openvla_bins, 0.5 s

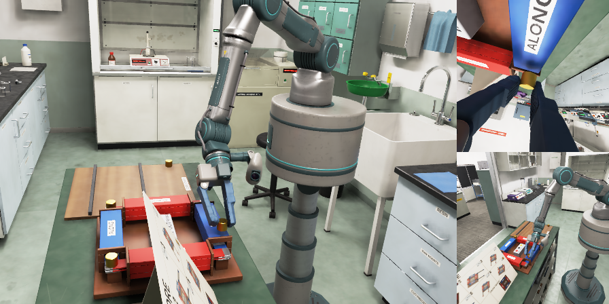R 0 166 972, 17 87 -46, 96 -4 27, 25. Base. Camera 1492, 6 -94 -35

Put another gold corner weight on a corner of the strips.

138 148 98 128 128 128 0 128 128 128
